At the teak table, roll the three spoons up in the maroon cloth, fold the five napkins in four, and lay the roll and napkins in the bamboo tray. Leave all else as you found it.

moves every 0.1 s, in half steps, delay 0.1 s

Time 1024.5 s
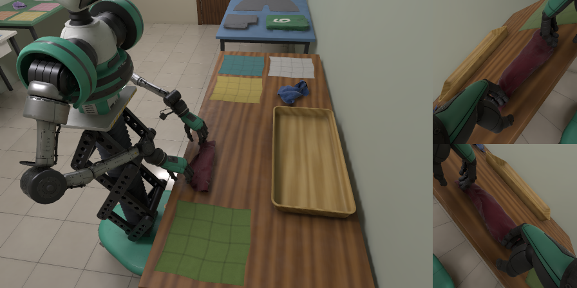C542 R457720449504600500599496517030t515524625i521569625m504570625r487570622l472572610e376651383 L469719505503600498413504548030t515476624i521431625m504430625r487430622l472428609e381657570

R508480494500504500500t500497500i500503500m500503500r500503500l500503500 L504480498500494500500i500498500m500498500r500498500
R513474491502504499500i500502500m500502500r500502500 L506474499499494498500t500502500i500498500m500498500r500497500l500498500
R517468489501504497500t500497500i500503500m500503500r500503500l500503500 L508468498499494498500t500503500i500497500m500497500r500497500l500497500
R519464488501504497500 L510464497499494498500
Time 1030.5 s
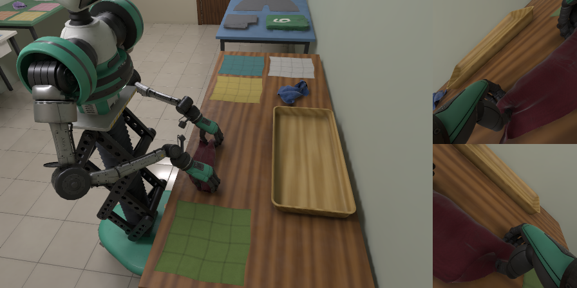C542 R482722440502600500600498492040t515521624i521576625m504578625r487577622l472580610e389657392 L486722501502600500402502522016t517460620i521434623m504425624r487425622l473424609e391665554

Rt500503500m500499500r500495500l500494500 Lt499502502i500502500r500507500l500507500
R497506499499500498500t501514497i500492498m500497499r500494500l500493500 Lt499507503i500500501r500506500l500506500
Rt502524493i499487497m500494498l500494500 Lt499507503m500502501r500505500
Rt502524493i499487497m500493499r500497500 Lt499507502i500498501r500502500l500501500
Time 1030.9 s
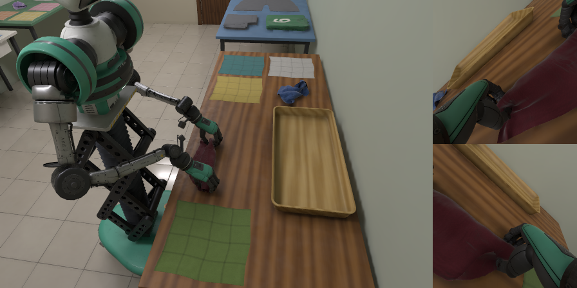C542 R481722440502600500600498492029t515528623i521570625m504574625r487571622l472574610e389657392 L486722501503600499403503522012t516461621i521437624m504431624r487434622l472432609e391665555

R500502500501502497500t501516495i499491498m500494499r500497500l500497500 L502500499501500497500t499511503i500496501m500501501r500498500l500498500
Rt501508498i500494499m500495500r500496500l500495500 Lm500501500
Rt500505499i500494499m500495500r500495500l500495500 Lt500505502i500500501m500502500r500500499l500501500
R500498500499500498500t501506498i500493498m500495499r500495500l500495500 Lt500498500i500501500m500501500r500504500l500504500
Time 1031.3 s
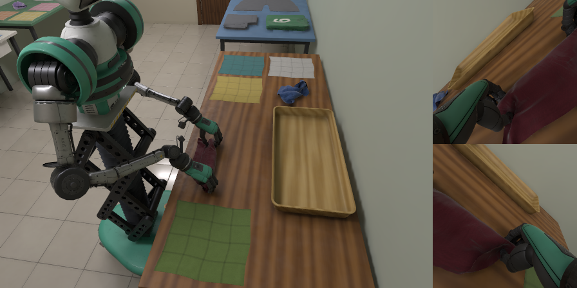C542 R481722440503600500600497491003t517546619i520561623m504566624r487567622l472569610e388658392 L487722501504600500403504522023t515470624i521433625m504432625r487433622l472431609e391665554

Rt501507497i500492498m500496499r500496500l500496500 L498502501499500498500t501489497i500505499m500503499
R500500500499500498500t501508497i500491498m501496499r500496500l500496500 Lt502479493i499510497m500505498r500504500l500504500
R500500500501500497500 Lt502477492i499511497m500506498
R500500500501500497500t501509497i500490497r500498500 L500500500499500498500t502484494m500505499
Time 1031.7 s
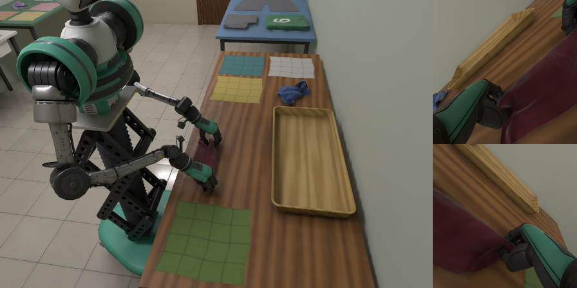C542 R481722440504600499600495491000t517546619i521561624m504562623r487562622l472563610e388658392 L486722501504600499403505522005t516458620i521440624m504436624r487438622l472436609e390665555

R499500498501500497500t501510496m500497500r500498500l500498500 L500498500498500496500i500508497m500504499r500502500l500502500
R499500498498500496500i499489497 Lt501489495i500509497m500504499r500503500
Rt500511496r500498500l500498500 L500500500501500497500i500510497m501505499l500502500
R500500500499500498500i499488496m500497499 L500500500501500497500t501488495r500502500l500502500
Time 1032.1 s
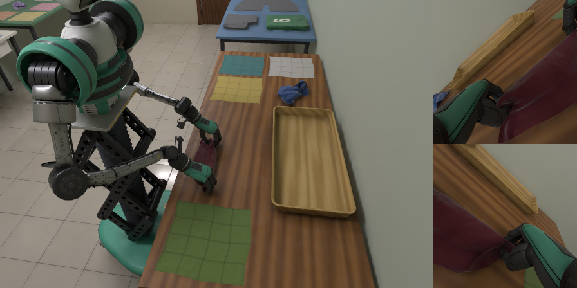C542 R481722440507600499599493492000t517546620i521561625m504561624r487560622l472561610e387658392 L486722501506600498403506522001t517455620i521439624m504438624r487440622l472438609e389665555

R500502500501500497500m500496499r500498500l501498500 Li500511497
Rt501512495i500487496 L500500500498500496500m500505499r500501500
Rr500498500 Lt501487494r500502500l500501500
R498500501499500498500t501513494m500495498l500499500 Li499512496l500502500
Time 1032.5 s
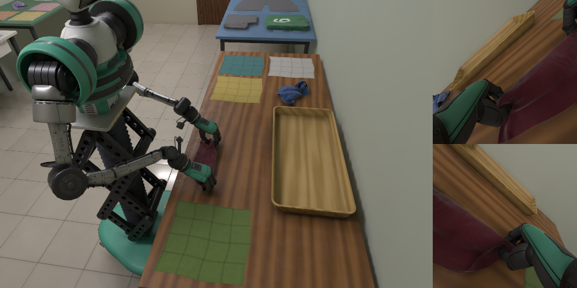C542 R481722440508600500599492492000t517546620i521561625m504561624r487558622l473559610e387658392 L486722501508600498403509522001t517455621i521440625m504439624r487441622l472440609e389665555

Ri499486495l500499500 L500500500t501486494m500505498r500502500
R500502500r500499500
Lm500506498
Li499513496r500501500
hold
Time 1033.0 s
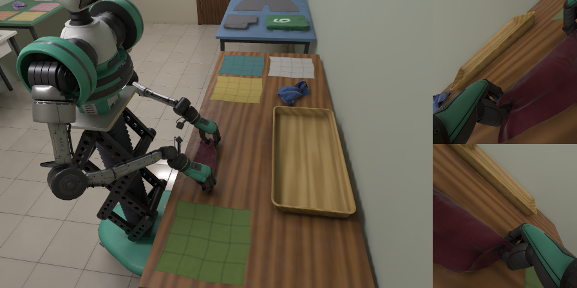C542 R481722440509600499599491492000t517546621i521561625m504560624r487556622l473558610e386658392 L486722501509600498403509522000t517455621i521440625m504440625r487443622l472442609e388665555

Lt501485494l500501500
Li500513495r500501500
Rl500499500 Lt501484493m500506498
Li500514495r500502500l500501500
hold
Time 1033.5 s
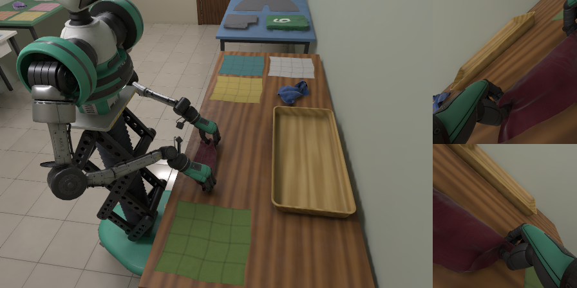C542 R481722440509600499599491492000t517546621i521561625m504560624r487556622l473558610e386658392 L486721501509600498403509522000t517455621i521440625m504440625r487445622l472443609e388665555

Lm501507497
Rt501515493i499485494m500495498 Lt501482491i499515494
R500500500t501518491i499483494m500494498 Lt502480490i499517494m501508497
L500500500t502479489
R499496498 L502496499
R501494497t502519490i500482493m501493497r500499500 L503494501499500498500i499518493m500508496l500501500
R502490499499500498500 L504490500t502478489m500509496r500501500
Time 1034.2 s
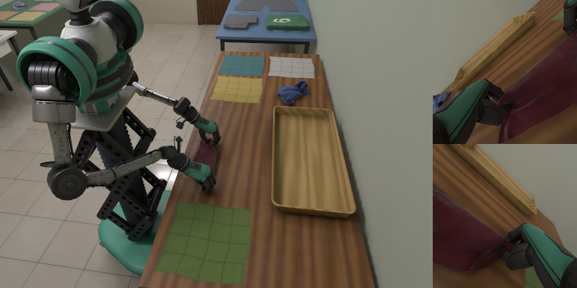C542 R481722440509600499599491492000t517546621i521561626m504560624r487556622l473557610e386658392 L486721501509600498403509522000t517455622i521440626m504441625r487446622l472443609e388665555

R502488499500500496500i499482493l500499500 L505488502500500496500
R502486499 L504484500
R502484499500500496500 L503484501500500496500
R502484499 L504484500
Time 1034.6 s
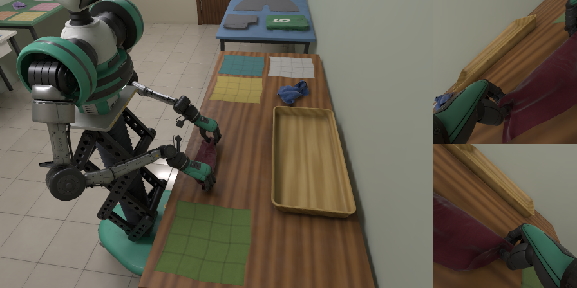C542 R482719440511599499599489492000t517546621i521561626m504559624r487555622l473557610e385657391 L487719501511599498403511522000t517455622i521440626m504441625r487447622l472444609e388664555

R501484497498500496500 L505484502498500496500
R501484497 L507482501498500496500
R501482497500500496500 L505482502
R501484497 L505482502500500496500
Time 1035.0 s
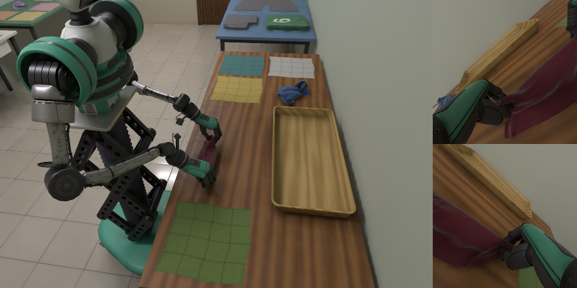C542 R482716440513599498599487492000t517546621i521561626m504559624r487555622l473556610e385657391 L489715501513599497403514522000t517455622i521440626m504441625r487447622l472444609e388664556

R501484497500500496500 L505484502
R502484499 L505486502
R500486500501500497500 L505486502499500498500
R501488497501500497500 L503488501498500496500
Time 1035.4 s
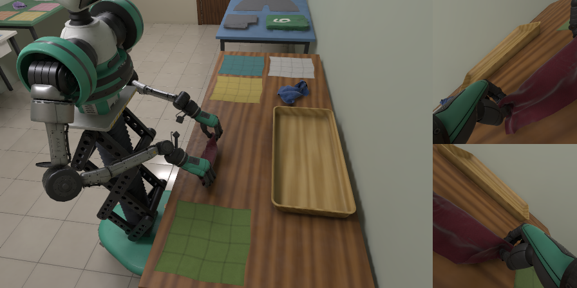C542 R482713439516599499598484492000t517546621i521561626m504559624r487555622l473556610e384656390 L490712501515599497404515522000t517455622i521439626m504441625r487447622l472444609e388664556

R501490497 L503490501
R501492497499500498500 L503492501
L503494501
R500498500
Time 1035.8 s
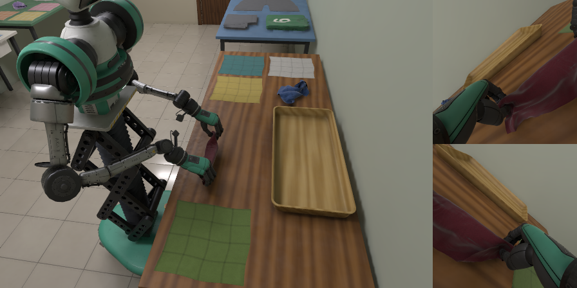C542 R482711439517598499598483492000t517546621i521561626m504559624r487555622l473556610e384656389 L490711501517599496404517522000t517455622i521439626m504441625r487447622l472444609e388664556

hold
hold
hold
hold
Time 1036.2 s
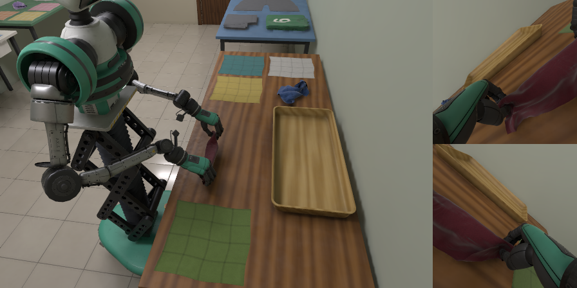C542 R483711439517598499598483492000t517546621i521561626m504559624r487555622l473556610e384656389 L490710501517599496404517522000t517455622i521439626m504441625r487447622l472444609e388664556

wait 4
R501498497499500498500 L500498500501500497500
R502498499 L503496501
R504496498500500496500 L504496500498500496500
R508496498500500496500 L509496500497500495500
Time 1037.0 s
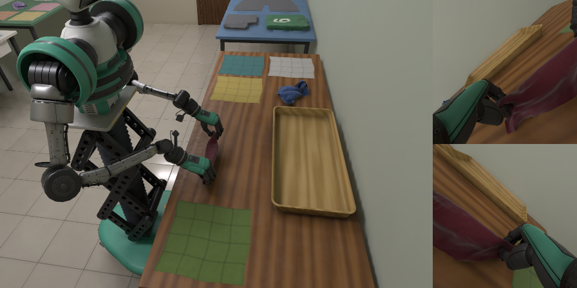C542 R483711439518598498598482492000t517546621i521561626m504559624r487555622l473556610e384656389 L491710501518598497404518522000t517455622i521439626m504441625r487447622l472444609e388664556

R510494497499500494500 L511496499499500494500
R512492498498500492500 L512492498498500492500
R514492497499500489500 L515490499497500490500
R516492496499500489500e504500498 L517490498496500488500
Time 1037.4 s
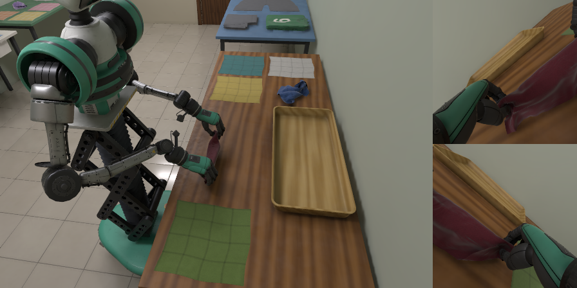C542 R485710439522598498597478492000t517546621i521561626m504559624r487555622l473556610e383656390 L493709501521598495405522522000t517455622i521439626m504441625r487447622l472444609e388664556

R519490497501500488500e504500500 L520490499498500488500
R521490496500500487500e502502504 L521490498498500488500
R521490496500500487500 L521490498498500488500
R521490496497500486500 L521490496495500487500
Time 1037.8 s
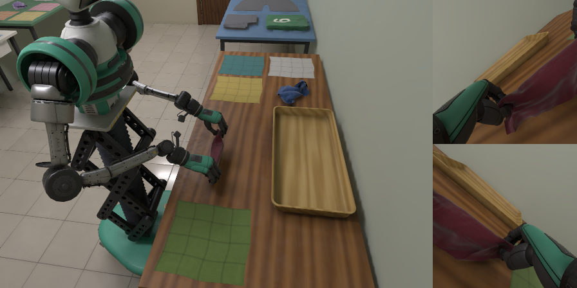C542 R489708438530595498595470492000t517546621i521561626m504559624r487555622l473556610e384656390 L497707500529595494407530522000t517455622i521439626m504441625r487447622l472444609e388665555

R522488495499500485500 L523488497497498486500e504502495
R523488497499502485500 L525488496496498484500e509502500
R523488497499502485500 L525490496496500484500e510502502
R523490497499500485500 L523490497497500486500e509500500
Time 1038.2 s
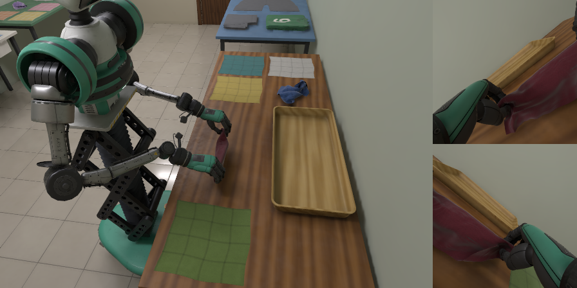C542 R494706437539592497592461493000t517546621i521561626m504559624r487555622l473556610e384658392 L502705499538592492410539520000t517454622i521439626m504441625r487447622l472444609e390665554

R522488495499500485500 L524488499497500486500e508502498
R522488495499500485500 L523488497497500486500e507502496
R521490496500500487500 L521492498495500487500e506504495
R521490496500500487500 L521490498495500487500e505502493
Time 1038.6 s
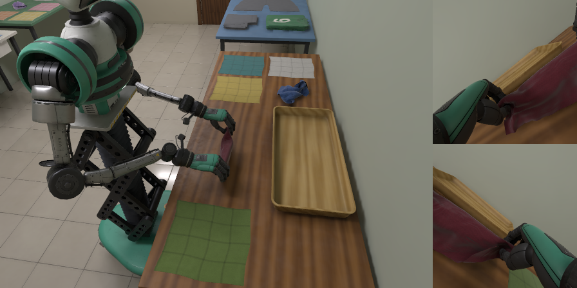C542 R499704437548587496587451493000t517546621i521561626m504560624r487555622l473556610e384659394 L507703499547587490415548519000t517454622i521439626m504441625r487447622l472444609e392665554

R519492497498500488500 L520492499498500488500e505502493
R517492498498500488500 L517490498498500488500e504502491
R516492496499500489500 L514492497497500490500e504502491
R514492497500500491500 L514492497497500490500e504502491
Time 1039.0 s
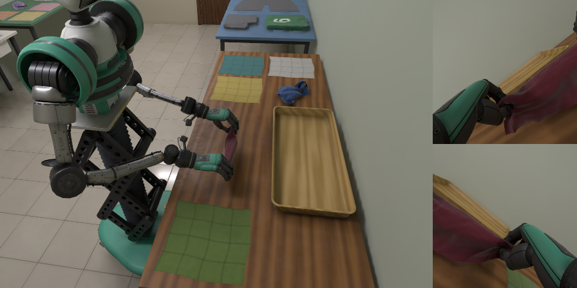C542 R503702436556583495583444493000t517547621i521561626m504560624r487555622l473556610e384660397 L511702498555583488419556519000t517454622i521439626m504441625r487447622l472444609e393666552

R511494499501500493500 L512494498498500492500e506502495
R508496498499500494500 L509496500499500494500e505502497
R506496499t501519491 L507496501e505500502
R504496498498500496500 L504498500499500498500e506500503
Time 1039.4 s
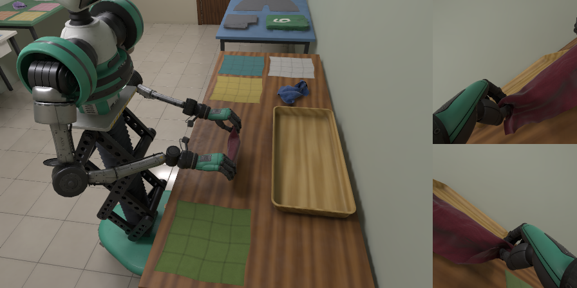C542 R506701436560580495579440493000t517547620i521561626m504560624r487555622l473556610e385661398 L514700497559579487423561518000t517454622i521439626m504441625r487447622l472444609e394666551

R502496499 L502498499499500498500e504500503
Rr500499500
Rt501519490i499480493m500492497
hold
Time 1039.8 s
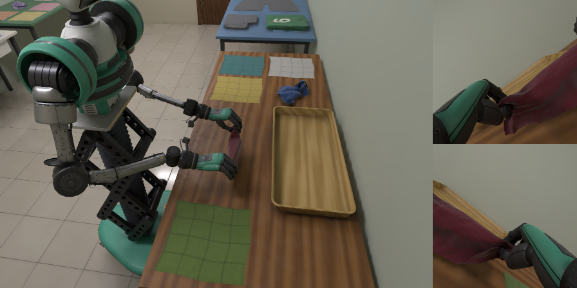C542 R506700435561579495579438494000t517547621i521561626m504560625r487555622l473556610e385661399 L515700497560579486423562517000t517454622i521439626m504441625r487447622l472444609e395666552

R500500500
Rt502520490l500499500
Rr500499500
hold
Rm501492497
R500500500i500480492 L501500502
R500502500502500499500 L501502502e502500504
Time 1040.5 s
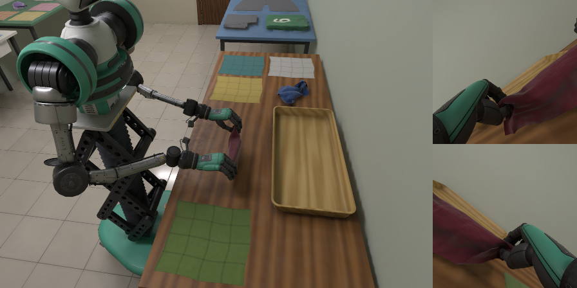C542 R506700436561579495579438494000t517547621i520561626m504559625r487554622l473555610e385661399 L515700497560579486423562517000t517454622i521439626m504441625r487447622l472444609e395666552

R502506499501500497500t501521489i499479492m500491496l500499500 L501506502499500498500e502500499
R502510499 L502510499500500496500e499500494
R502514499500500496500i497480492 L502512499499500494500e495500487
R500514500500500496500t501521489r500499500 L502514499e493502483
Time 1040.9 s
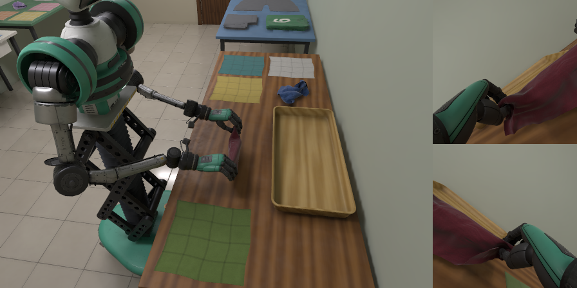C542 R507702435562578495578438494000t518547621i522561627m504559625r487553622l472555610e385662400 L515701497561578486424563517000t517454622i521439626m504441625r487447622l472444609e395666551

R500518500500500496500 L501514502498500496500e490502476
R502516499499500494500 L501516502498500496500e489504470
R502518499i499479492 L503516501499500494500e489502465
R502518499500500496500 L500518500e490502464
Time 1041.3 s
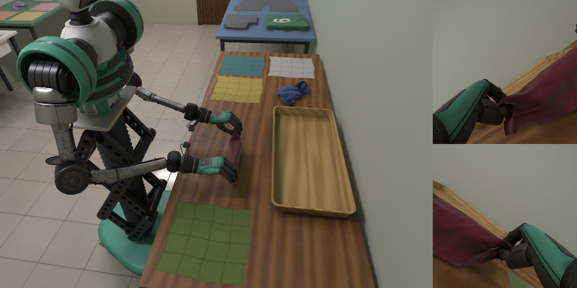C542 R507705435565576495576435494000t518547621i521561627m504559625r487553622l472554610e384663402 L516704497563576485426565517000t517454622i521439626m504441625r487447622l472444609e393667547

R502514499 L500516500e491500471
R500514500 L500516500e497500481
R498512501 L500512500499500498500e502500499
R498512501 L496510502e506500515
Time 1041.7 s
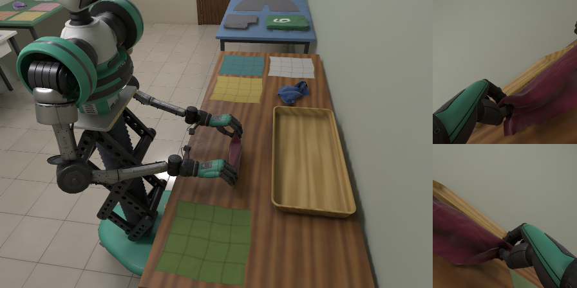C542 R508708435567574495574433494000t519546621i523561627m504559625r487553622l472554610e385663404 L516708497565575485427567517000t517454622i521439626m504441625r487447622l472444609e392667541

R496510500 L495508503e507500526
R492508502 L492508502e508500528
R488510502 L489510501e506498529
R486508503 L488510502e506496529
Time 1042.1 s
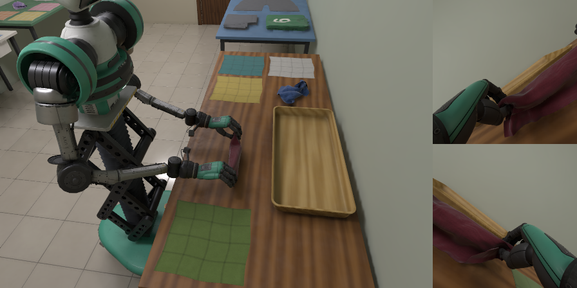C542 R507711435566575495574433494000t519546621i523561627m504559625r487553622l472554610e384664405 L515710497565574485428567517000t517454622i521439626m504441625r487447622l472444609e393667545

R485510501 L486508503e503496528
R483510502 L484508504e502496526
R483510502 L481508503e500496527
R481506503 L481508503e502496526
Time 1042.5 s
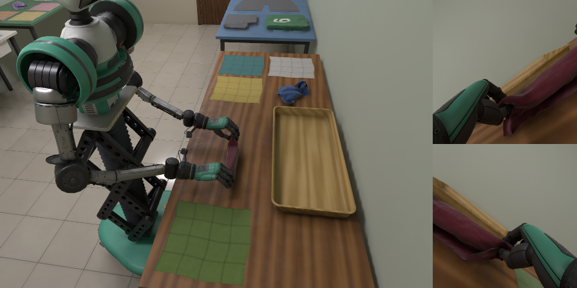C542 R504713436566575495574433494000t519546621i523560627m504559625r487553622l472554610e383663404 L512712498565574485428567517000t517454622i521439626m504441625r487447622l472444609e394666550

R481508503 L481508503e501496524
R481508503 L482508505e500496522
R483508502 L481508503e499496519
R483508502 L481508503
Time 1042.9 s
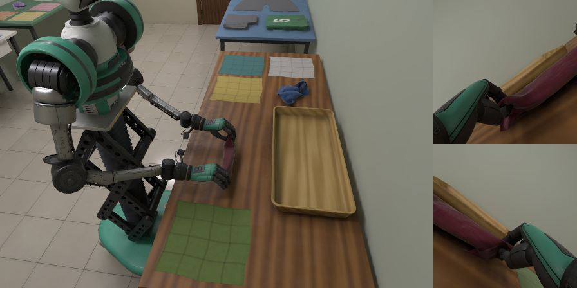C542 R500714437567574495574433494000t519546621i523560627m504559625r487553622l472554610e381663404 L509713498565574485428567517000t517454622i521439626m504441625r487447622l472444609e394665555

R483508502 L483508502
R485506501 L486506503
R485506501 L488506502
R486508503 L488508502
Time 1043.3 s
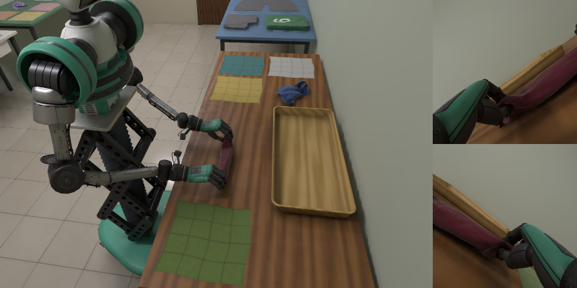C542 R497716437567574495574433494000t519546621i523560627m504559625r487553622l472554610e379663404 L505715499565574485428567517000t517454622i521439626m504441625r487447622l472444609e393665558

R486508503 L486508503501500502500
R488508502499500503500 L484508504502500504500
R485506501500500504500 L486506503500500504500
R485506501501500506500 L485506501500500504500
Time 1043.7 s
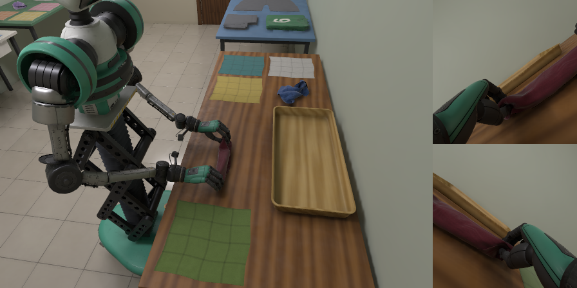C542 R494718437566575495575434494000t519546621i523560627m504559625r487553622l472554610e377663403 L503717499565575486427566517000t517454622i521439626m504441625r487447622l472444609e392664559

R486508503 L487506500500500504500
R488508502500500504500 L487506500501500506500
R490506503500500504500 L489506501
R492504502500500504500 L490504503502500504500
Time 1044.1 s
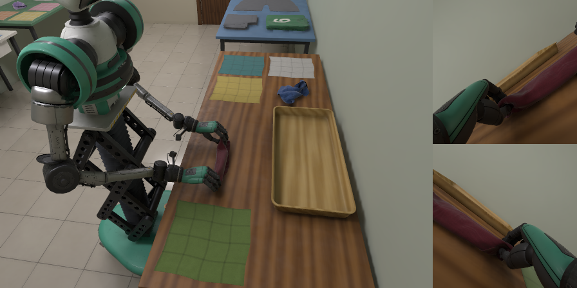C542 R491719438564577495577436494000t519546621i523560627m504559625r487553622l472554610e375662403 L500718500562577486425563517000t517454622i521439626m504441625r487447622l472444609e389664558

R492502502 L492504502
R494502501501500502500 L496502500501500502500
L497502499
hold
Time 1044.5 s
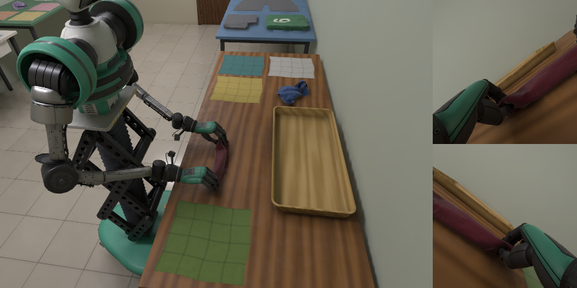C542 R490720438562578495578438494000t519546621i523560627m504559625r487553622l472554610e374662404 L498719500560578486424562518000t517454622i521439626m504441625r487447622l472444609e388664558

hold
R501498502499500503500t500520490i497481492 L500498500501500502500t501480490
R503498501t499509496i497487495m500495498r500503500l500503500 L503498501500500504500t500492496i500511496m501505498r500497500l500497500
R504496500501500506500t497493502i498496498m500500499r500507500l500506500 L504496500501498506500t499506502i500504499m501500500r500494500l500494500
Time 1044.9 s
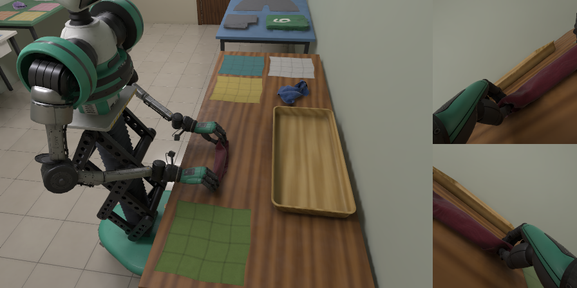C542 R490720438561579495579439494000t518546621i523561627m504559625r487553622l472554610e374662404 L498720500560579487423562518000t517454622i521439626m504441625r487447622l472444609e387664558

R508496498502500508500t497488503i498499499m500501500 L506496499501498506500t498512503i500501500m500499500r500493500l500494500
R508492498501500511500t497483503i499504499m500505500r500509500l500509500 L508494498502500508500t498516503i500496500m500495500r500492500l500493500
R510492497501500511500t498489502i500503500m500502501r500503500l500504500 L510492497503500510500t498510501i500497500m500498500r500497500l501498500
R509492500501500511500t499491500i500507500m500506500r500507500l500507500 L512490496504500512500t500509500i500493500m500494500r500494500l501494500
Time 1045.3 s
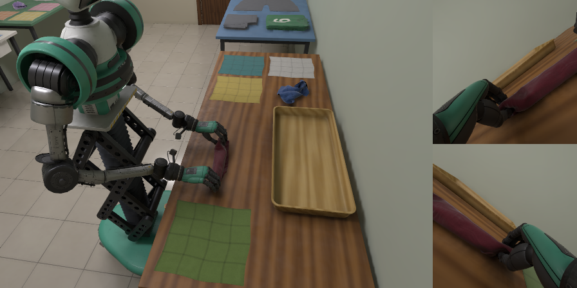C542 R491719438557582496582443493009t515536624i521560625m504560625r487560622l472561610e375662404 L499719500556582487420558518010t515465624i521440626m504440625r487439622l472438609e386664555

R509494500499500512500t500499500i500501500m500502500r500502500l500502500 L508494498503500514500t500501500i500499500m500499500r500499500l500498500
R507494501500500513500t500495500i500506500m500507500r500507500l500507500 L506496499503500514500t500505500i500494500m500493500r500493500l500493500
R504494500500500513500t500499500i500502500m500502500r500502500l500502500 L504496498502500512500t500501500i500498500m500498500r500497500l500497500
R503496501502500512500t500493500i500507500m500507500r500507500l500507500 L504496498504500512500t500507500i500492500m500492500r500492500l500492500
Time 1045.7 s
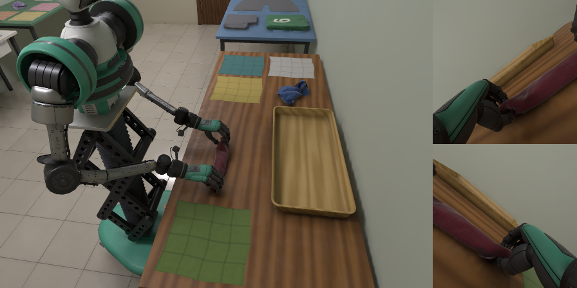C542 R492719438550587496586450493021t515528625i521565625m504565625r487565622l472567610e377662402 L500718499549587489415550519022t515472625i521435626m504435625r487435622l472433609e392664559

R503496501502500512500t500499500i500501500m500501500r500501500l500501500 L501496497502500512500t500501500i500498500m500499500r500499500l500498500
R500498500502500512500t501494500i500506500m500506500r500506500l500506500 L502496499502500512500t500506500i500494500m500494500r500494500l500494500
R500496500500500513500t501499500i500501500m500501500r500501499l500502500 L500498500503500514500t500502500i500499500m500499500r500499500l500499500
R500498500500500513500t500493500i500507500m500507500r500507499l500507500 L500498500503500514500t500507500i500493500m500493500r500493500l500493500
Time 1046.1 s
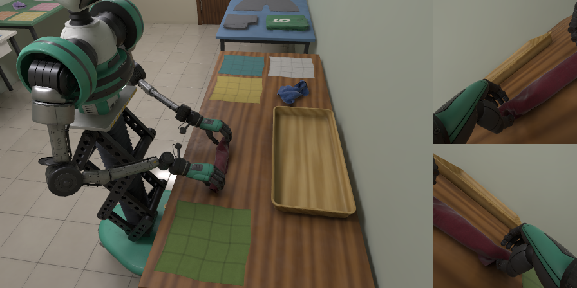C542 R492718438542591497590458493030t515524625i521569625m504570625r487570622l472572610e380661399 L501718499541591491412542520031t515476624i521430626m504430625r487429622l472427609e397663563

R501498502501500515500t500498500i500501500m500501500r500501500l500501499 L499498498503500514500t500502500i500499500m500499500r500499500l500499500
R500498500500500513500t500493500i500506500m500506500r500506500l500506499 L500498500504500512500t500506500i500494500m500494500r500494500l500494500
R500498500502500512500t500499500i500501500m500501500r500501500l500501500 L499498498504500512500t500502500i500499500m500499500r500499500l500499500
R498498501501500511500t500493500i500507500m500506500r500507500l500507500 L497498499503500510500t500507500i500493500m500493500r500493500l500494500
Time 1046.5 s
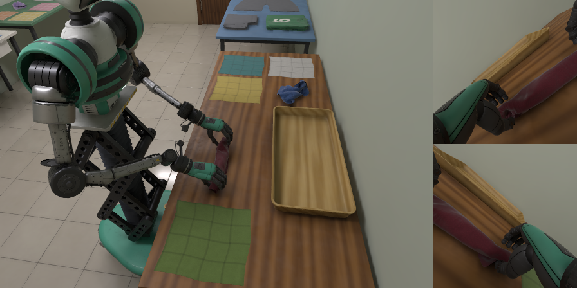C542 R492718438533594497594467492040t515519625i521574625m504574625r487575622l472577609e383660397 L500718499533594493408533521041t515481624i521425626m504425625r487425622l472423609e401663566

R498496501500500509500t500491500i500509500m500509500r500509500l501507500 L498496501502500508500t500509500i500491500m500491500r500491500l501494500
R498494501501500506500l501506500 L498494501501500506500
R498490501500500504500 L498490501501500506500
R497484499500500504500l500502500 L498484501l500497500
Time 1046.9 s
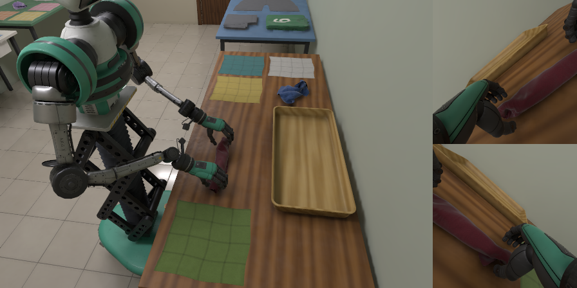C542 R491717439527596498596473492058t515510625i521584625m504584625r487584622l473585609e385660395 L500717499527596494406528521059t514490625i521416626m504416625r487415622l473415609e404662567

R497478499500500504500l500502500 L498478501500500504500
R499474498500500504500 L498474501500500504500
R499470498l500501500 L498470501
R499468498502500504500 L498468501502500504500
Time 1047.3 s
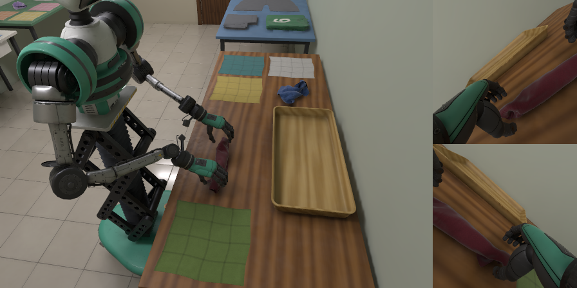C542 R491714439524597498597476492061t515508625i521585625m504585625r487585621l473588609e386659394 L499713499524597495405525521062t514492624i521415626m504415625r487414622l473412609e405662568

R497466499 L498466501502500504500
R497466499499500503500 L498466501
R497468499499500503500 L499468503501500502500
R499472498 L499472503499500503500
